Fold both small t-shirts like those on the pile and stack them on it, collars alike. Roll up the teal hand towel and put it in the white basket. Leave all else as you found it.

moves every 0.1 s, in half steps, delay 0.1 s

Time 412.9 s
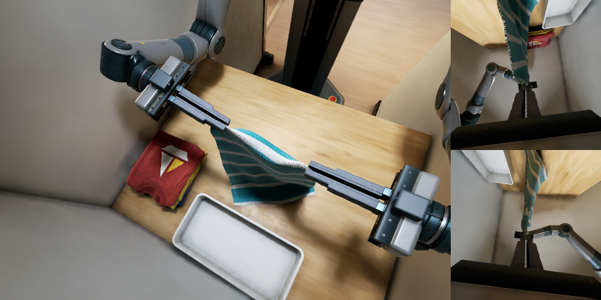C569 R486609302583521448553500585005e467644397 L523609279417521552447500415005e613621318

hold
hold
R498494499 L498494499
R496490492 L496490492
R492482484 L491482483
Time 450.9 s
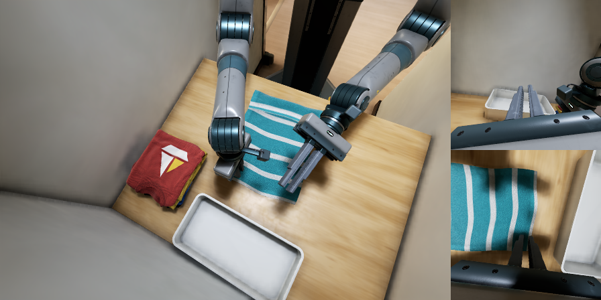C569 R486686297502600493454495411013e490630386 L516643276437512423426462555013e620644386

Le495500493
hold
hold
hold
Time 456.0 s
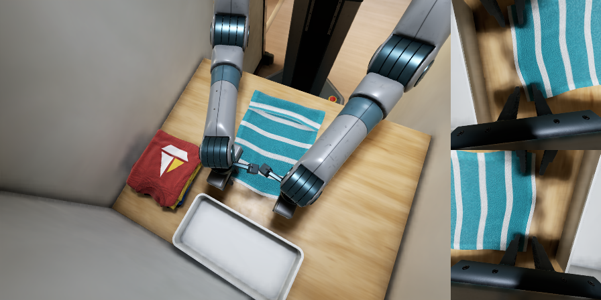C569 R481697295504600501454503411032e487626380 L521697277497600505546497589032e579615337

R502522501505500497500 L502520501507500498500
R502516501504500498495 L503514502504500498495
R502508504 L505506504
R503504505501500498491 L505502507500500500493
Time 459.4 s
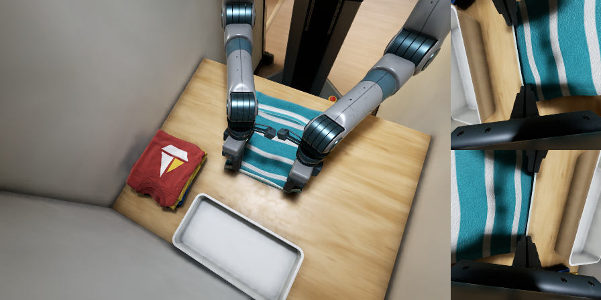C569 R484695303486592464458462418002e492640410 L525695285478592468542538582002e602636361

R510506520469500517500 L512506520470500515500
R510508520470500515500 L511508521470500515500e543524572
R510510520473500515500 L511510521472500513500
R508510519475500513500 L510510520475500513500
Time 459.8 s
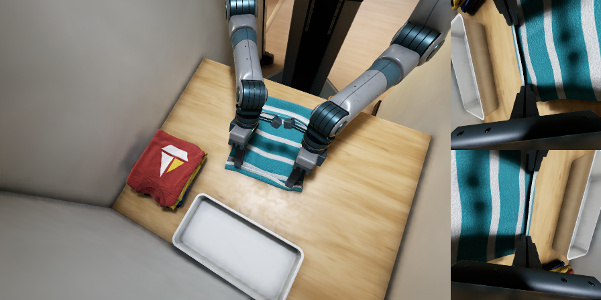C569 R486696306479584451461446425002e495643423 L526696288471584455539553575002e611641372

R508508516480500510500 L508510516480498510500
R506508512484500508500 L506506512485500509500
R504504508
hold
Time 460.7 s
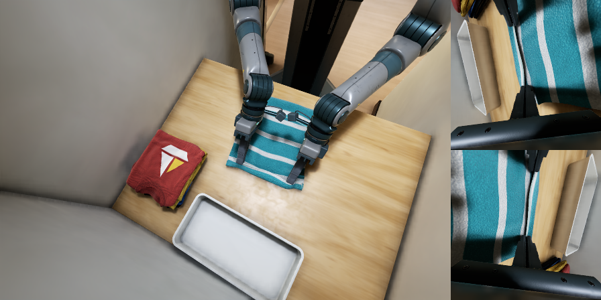C569 R487698309474577441465436432002e497645433 L528698290465577446535564568002e616643381

hold
hold
R502500501
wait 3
L498494499501498498500
L497490495502498497500
L493484489507498495500
L491480485511500493500
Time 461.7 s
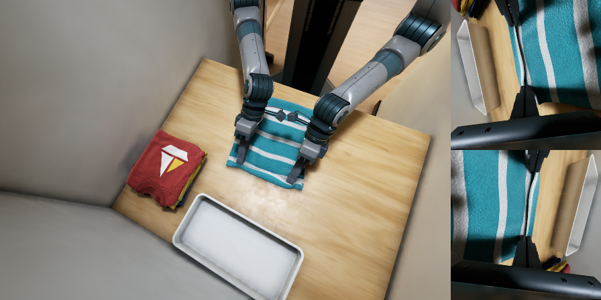C569 R487698309474577441465436432002e498645433 L527697290466577446535564569002e616643381

L488474483513500493500
L488472483516500492500
L488470486515500494500
L491472488
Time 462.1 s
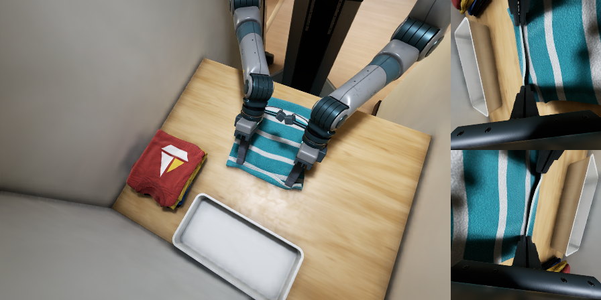C569 R487698309474577441465436432002e498645433 L526695288469581450537559572002e612642375

L498476499501500498500
L505478509493500502500
L511482519488500506500
L513486523484500508500
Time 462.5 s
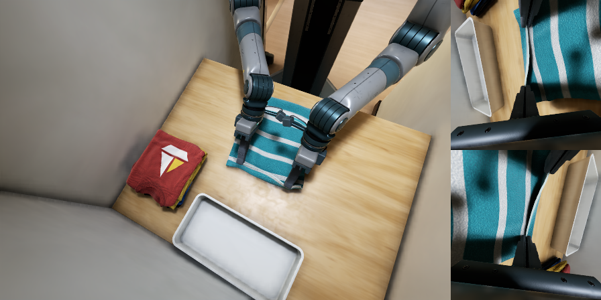C569 R487698309474577441465436432002e498645433 L525690286470584454538555574002e610641372

L510494520484500508500
L508506516487500507500
L507518511488500506500
L507528508491500505500
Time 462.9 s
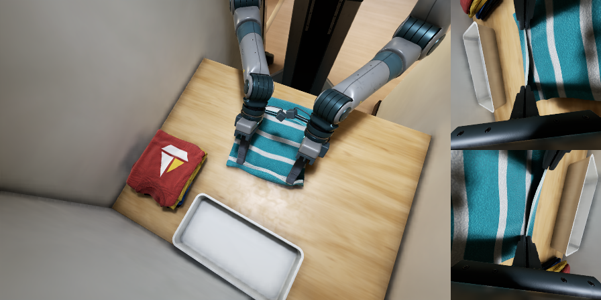C569 R487698309474577441465436432002e498645433 L526689289467579448536562570002e614642378

L508532506492500504500
L506534505493500502500
L505528504495500503500
L504524501496500502500
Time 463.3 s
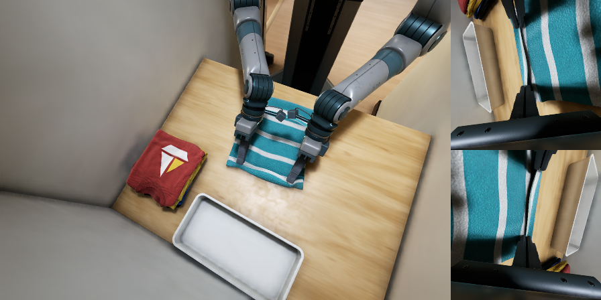C569 R487698309474577441465436432002e498645433 L527694290465576444535565567002e617643381

hold
hold
hold
hold
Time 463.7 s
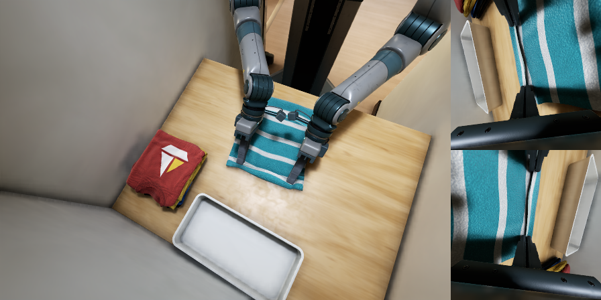C569 R487698309474577441465436432002e498645433 L528697290465574443534567566002e617643382

hold
R501498506499500502500 L503500505
R504498508 L505500509
R506498512498500503500 L506500512501500498500
R506498512498500503510 L506498512503500500510
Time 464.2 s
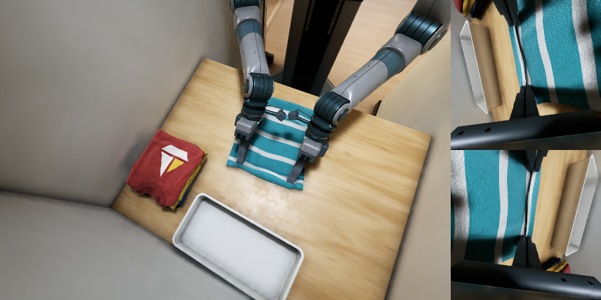C569 R487698309474576441465436432002e498645433 L528698291465575443534567566002e617643383

R505498509499502502504 L505498509504500498505
R503496505501500498508 L503498505505500497500
R503496502505500497500 L500498503507500495507
R502496501507500495503 L499496502508500496510
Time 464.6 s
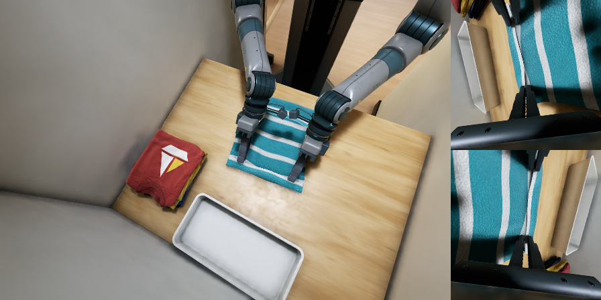C569 R488698310473576441465435432010e499645435 L529698292465576445535565568004e618643383

R502496501509500495500 L500496503509500495500
R500498503512500494500 L500496503512500494500
R503498505516500492500 L502496504513500493500
R504498508517500491500 L504498508517500491500
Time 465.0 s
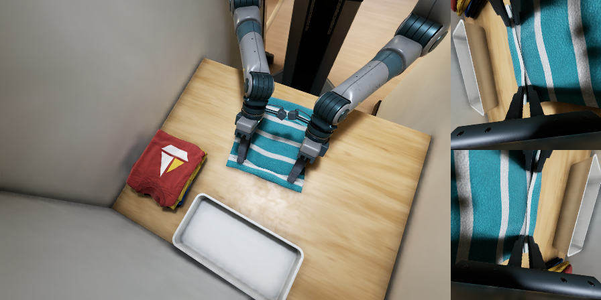C569 R488697310475579444464439430013e498645433 L529697292468579448536561570014e617643381

R507500513521500489500 L506500515521500489500
R511500519525500487500 L510502520525500487500
R514502521527500485500 L510500523528500487500
R516502522530500485500 L510502526530500485500
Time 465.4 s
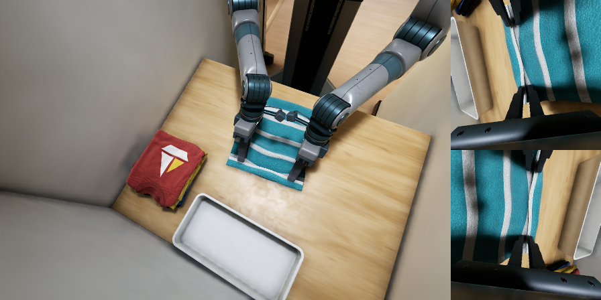C569 R489698312480587454460450423013e496644429 L529698294473587458540550577014e614642377

R514500521530500485500 L510500523530500485500
R512498517530500485505 L508500519528500484505
R509492512527500485500 L506494515527500485500
R505484509525500487507 L503484510525500487507
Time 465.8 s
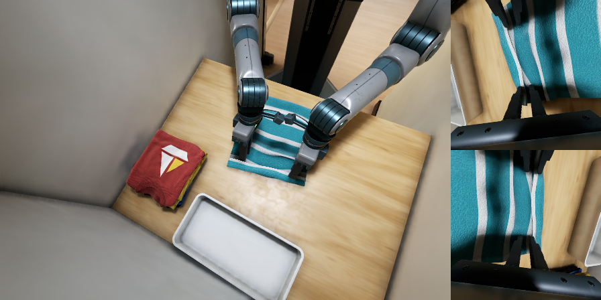C569 R491698315487594468457466416018e496643422 L531698297480594472543534584019e610641371

R502474507525500487500 L502472507525500487500e456482458
R502466507524500488504 L502464504524500488504
R502464504520500490500 L502464504520500490500
R502468504516500492500 L502470504516500492500
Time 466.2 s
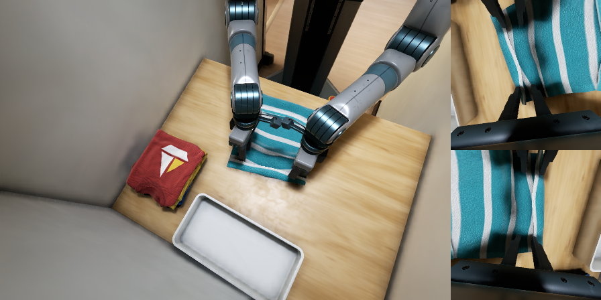C569 R491695316494598481455480413029e494642414 L531694298486598484545520587030e604638365

L503478502
R502486501 L503486502505500497500
R502494501
hold
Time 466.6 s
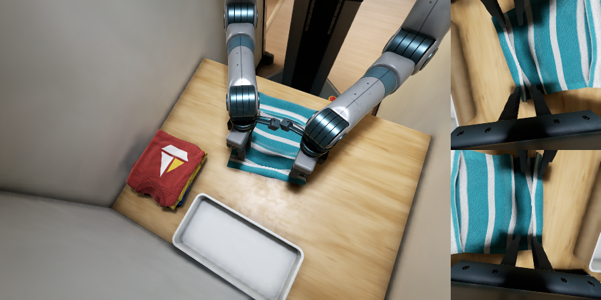C569 R491691316497599486455486412029e494640409 L531691298489599490545514588030e601636362

L499498502
hold
R500498500 L498500499
R495500491504498498500 L496500492503496500500
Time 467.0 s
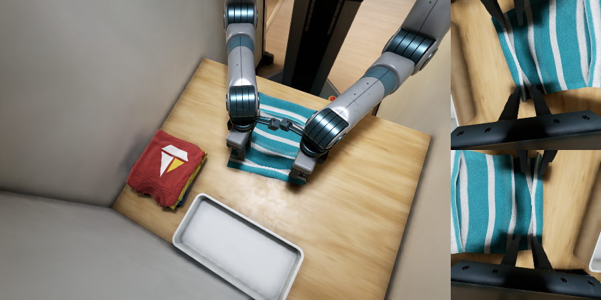C569 R491691316497599486455486412029e494640409 L531691298489599490545514588030e601636362

R487502477505496497500 L492502484507492498500
R479506458512494494500e487474432 L484504472514484495500
R472510445515492494500 L479508466518480494500
R473512443517490491500 L478510463519478492500
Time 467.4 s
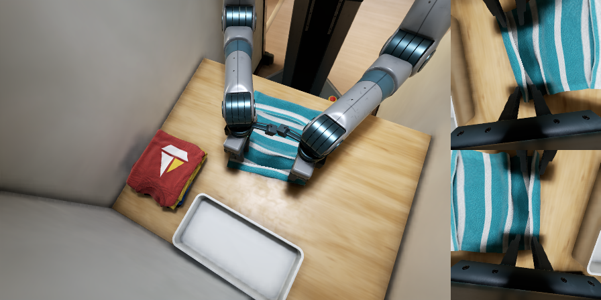C569 R490692313498599489456489411029e492639405 L530692296490599493542511590030e598635359

R474514452516490492500 L481512470517480491500
R483514469513492493500 L489514481515484491500
R491516485512496494500 L495516493513488493500
R498520496509498495500 L502520501511492493500
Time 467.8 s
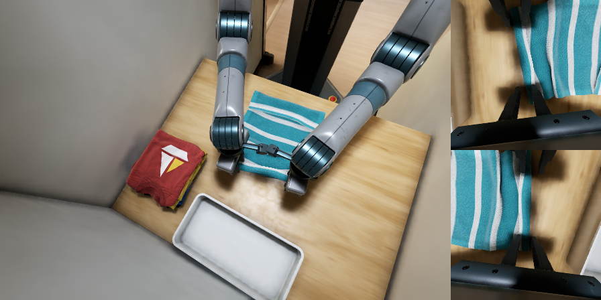C569 R486695305503600499461500408029e489633392 L527694290495600503532499595030e589629352

R502522501509498495500 L503524505509494495500
R502524501508498496500 L502526507508496496500
R500524503508498496500 L502526507507498498500
R500520503 L503522505505498497500
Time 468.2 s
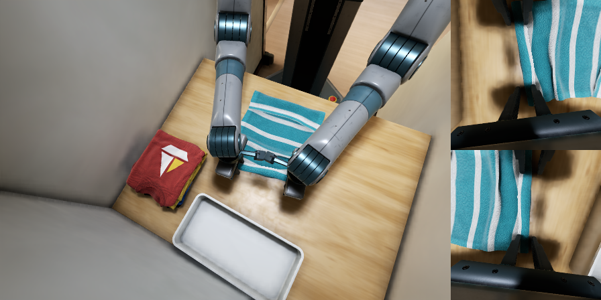C569 R486698305506600503462505408029e489630387 L527698291498600507529493596030e586626349

R500514503502500497495 L503516505504498498495
R502508504501500498500
R502506507500500500491 L503504505500500500495
R502506507 L504504508500500500500
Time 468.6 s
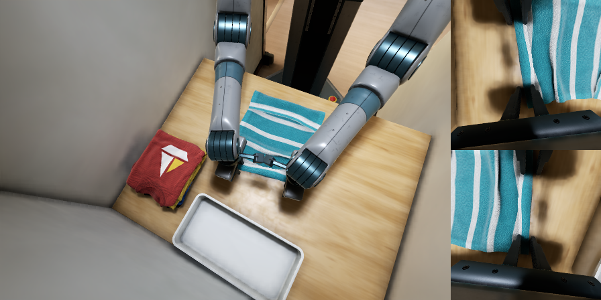C569 R486700305507600506462508408020e488629386 L527700292499599510528490596020e584625348

R504506508500500500494 L504504508500500500494
hold
R504506511500500500495 L504504508500500500495
R504504511 L505504509
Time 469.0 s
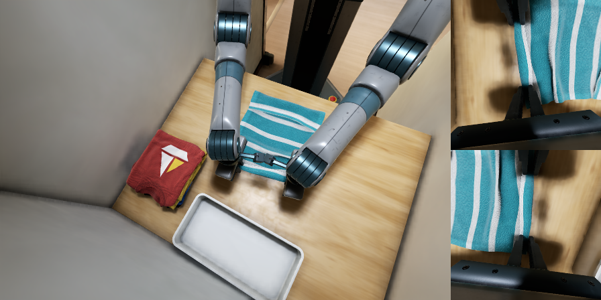C569 R486700305507600506462508408012e488630386 L527700292499599510528491596011e585625348

R503506512500500500495 L505504509500500500497
R503506512 L507504511
R503508512 L505504509500500500495
R502508514 L505504509
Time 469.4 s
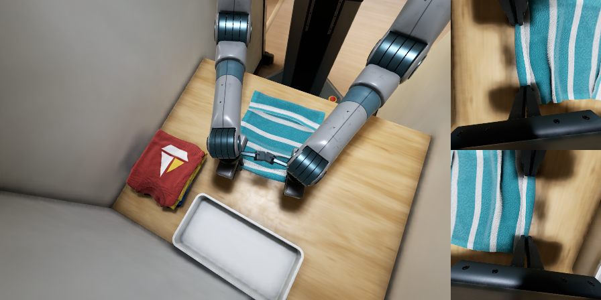C569 R486700306507600505462508408006e488630387 L527700293499599510528491596000e585626349

R502508514 L505504509
R500510513502500501490
R501510511 L504504508501500498500
hold
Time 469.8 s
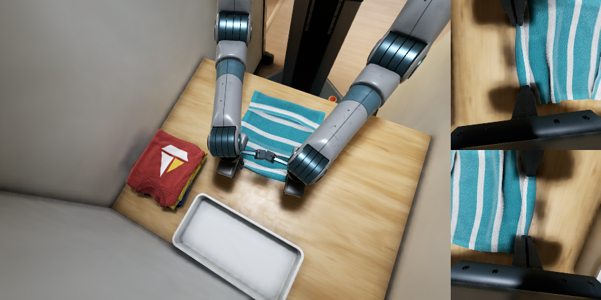C569 R487700306507600505462508408004e489631388 L528700294499600510528491596000e586626350

hold
hold
L503494505501500498500
L502486504504500498510
L503482502505500497509
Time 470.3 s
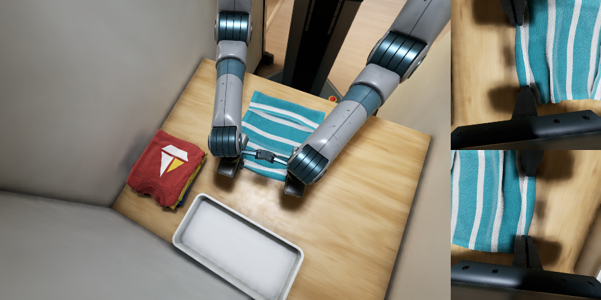C569 R487700306507600505463507408004e489631388 L528700294499599510528491596000e585626350

L501480498508500496524
L498482496508500496500
L497484495508500496509
L497490495508500496500
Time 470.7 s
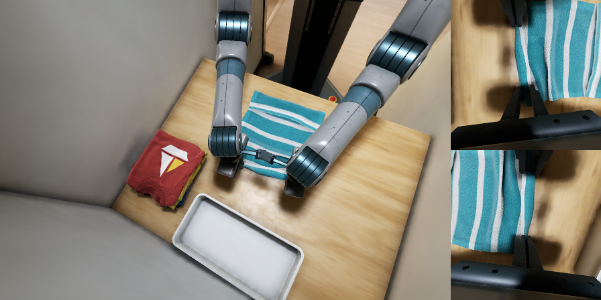C569 R487700306507600505463507408004e489631388 L528698294501599514527487595024e584625348

L498494496507500495500
L500500497505500497500
L500506500
L500514500504500498500
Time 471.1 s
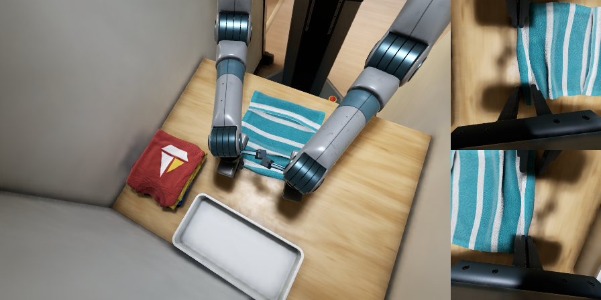C569 R487700306507600505463507408004e489631388 L527697293503598517527482595031e582622345

L499518502
L499520502
L500518503
L502512501
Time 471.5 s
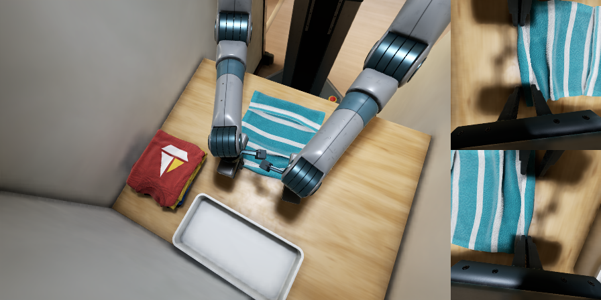C569 R487700306507600505463507408004e489631388 L527699293504598519527480594031e580620343

hold
hold
hold
L502504504500500500496
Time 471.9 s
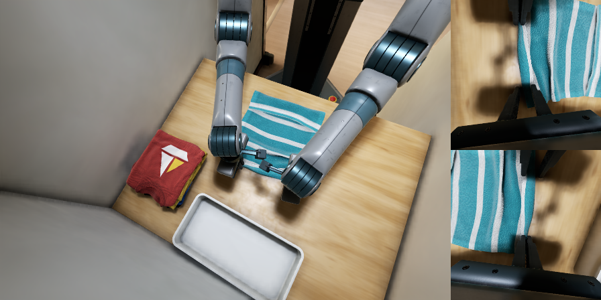C569 R487700306507600505463507408004e489631388 L527700293504598519527481594031e580620343

L503504505500500500492
L502504507
L504502508500500500494
L504502511
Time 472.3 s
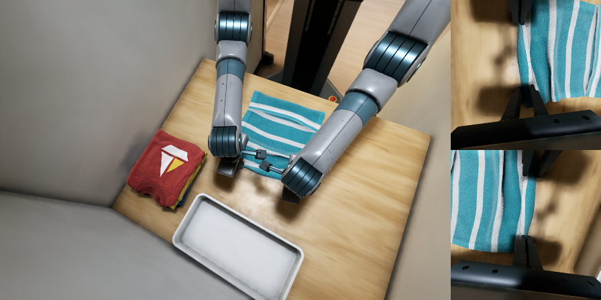C569 R487700306507600505463508408004e489631388 L527700293504598519527481594023e580620343

L504502511500500500495
hold
L505504509500500500494
L505504509
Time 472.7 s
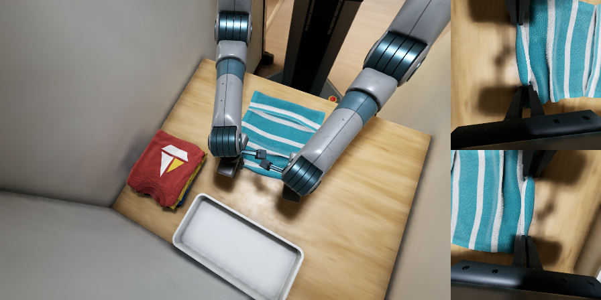C569 R487700306507600505463507408004e489631388 L527700294504598519527481594015e580621344

L504506511501500498496
L504504511
L504506511
L505506509
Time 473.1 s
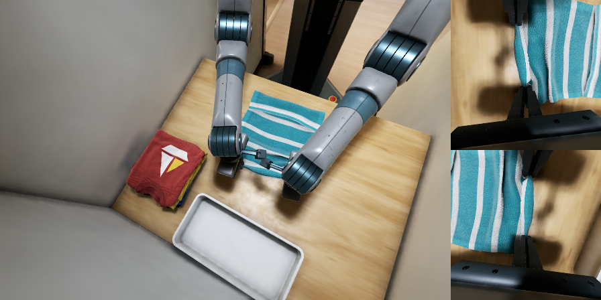C569 R487700306507600505463507408004e489631388 L528700295504598519527481594009e581621345

L505506509
L505506509
hold
hold
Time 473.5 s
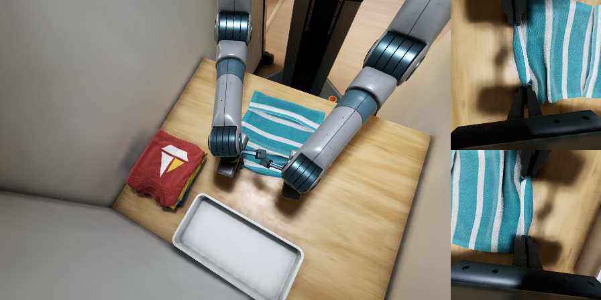C569 R487700306507600505463507408004e489631388 L528700295504598519527480594009e581622345

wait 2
R499506507 L502502501499502502500
R499504504499502502500 L500498497495502503500
R500502503498504503500 L496496492491506505500
R499498502495504503500 L494494488488506509500
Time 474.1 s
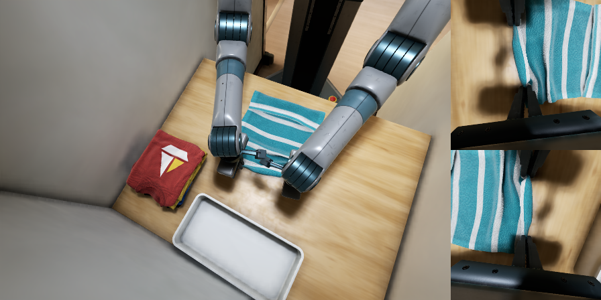C569 R487699306507600505463507408004e489631388 L528700296504598519527481594008e582622346

R498498499495504503500 L492494481488508509500
R497498495495506503500 L490494477488510509500
R496498492 L489496471488512509500
R493498489495506503500 L489498469487514507500
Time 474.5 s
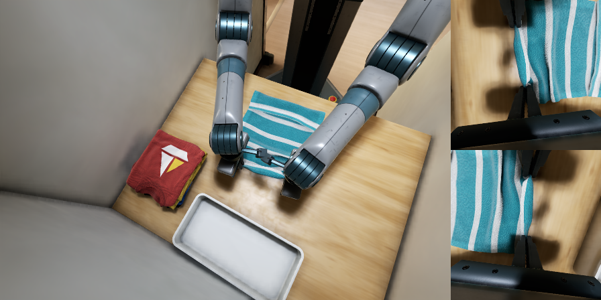C569 R487699306505600503461505408004e489632389 L527699293501599513532488594007e583624347

R494498488495508503500 L489498466488516506500
R494500488 L489498466488516506500
R493500489496508502500 L490498467491514505500
R493500489496506502500 L492500471491512505500
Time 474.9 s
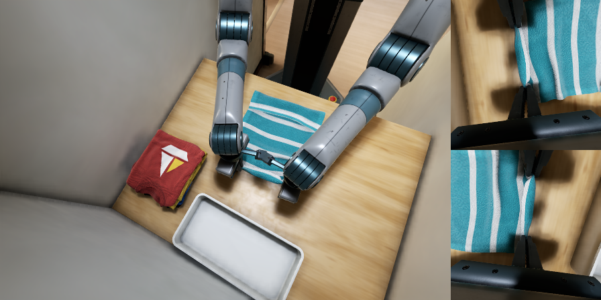C569 R486699304504600500457502410004e489632389 L524699288498600507539494592007e584623345

R495500491 L493500477493510505500
R497500495499504502500 L495500483495508503500
hold
hold
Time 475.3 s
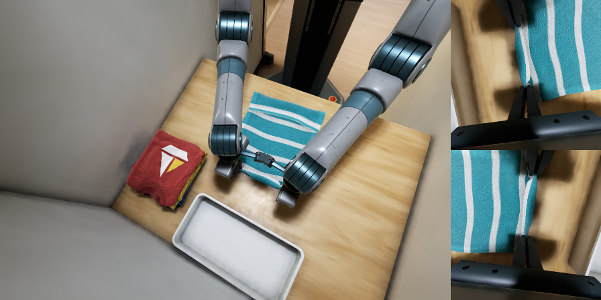C569 R485699303504600499455500411004e489631389 L523699284496600503545499589007e584622344

hold
hold
R502496504496500502500 L503496502495500503500
R504490508491500505500 L505490507491500505500
R506482515484500508500 L509482515484500508500
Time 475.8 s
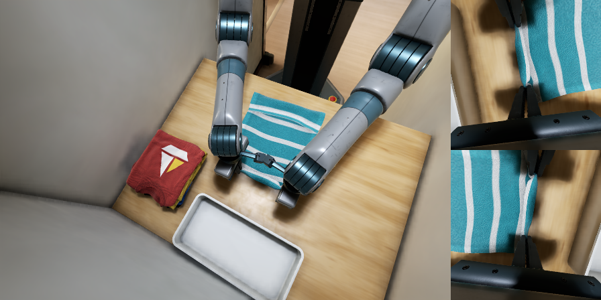C569 R485699302503600499454500411004e489631389 L523699283495600503546500589007e584622343

R508476519479500511500 L512474520479500511500
R510472523475500513500 L513470525475500513500
R512472524472502516500 L515470527470500515500e558552568
R513474525469502517500 L515472530470500515500e557550573
